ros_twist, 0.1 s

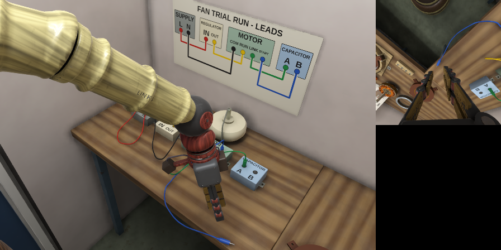R 602 -200 963, 8 -26 -96, 60 78 -16, 30. Base. Camera 264 -442 1597, 52 54 -66, 73 -69 1

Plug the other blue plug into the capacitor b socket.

twist: {linear: {x: 0.015, y: -0.044, z: -0.160}, angular: {x: 0.53, y: -0.04, z: -1.20}}
gripper: {position: 0.030}
cmd_vel: {linear: {x: 0.000, y: 0.000}, angular: {z: 0.00}}
